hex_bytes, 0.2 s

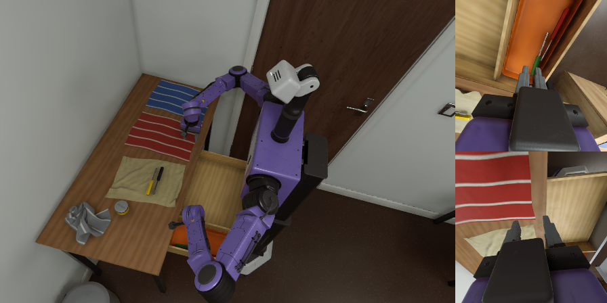R -35 1107 833, 0 100 1, 99 0 -13, 48. L 17 1216 383, 4 100 0, 0 0 -100, 13. Base. Camera 1365, 11 82 56, 99 -14 0

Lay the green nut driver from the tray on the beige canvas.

8008008008008008007C88B88999368017D98C4DD1800800800
